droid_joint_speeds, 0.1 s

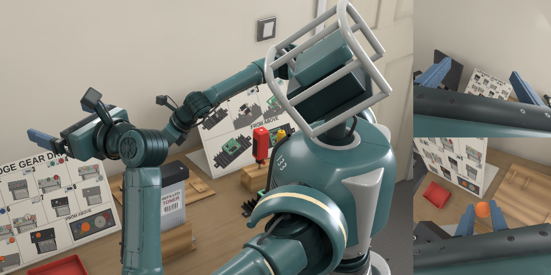R joints 103 54 -113 108 -120 50 64, 568 -226 288, 63 11 -77, 9 -99 -7, 28. L joints 70 59 -10 119 -113 77 29, 474 295 679, 95 -30 -11, -30 -95 7, 110. Torso joints 445. Base. Camera -97 1033 1184, 32 -80 -52, -93 -37 0

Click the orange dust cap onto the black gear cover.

[0.16, -0.03, 0.20, 0.65, -0.09, 0.38, 0.36, 0.87, 0.00, 0.00, 0.00, 0.00, 0.00, 0.00, 0.00, 0.00, 0.000, 0.000, 0.000, 0.00]
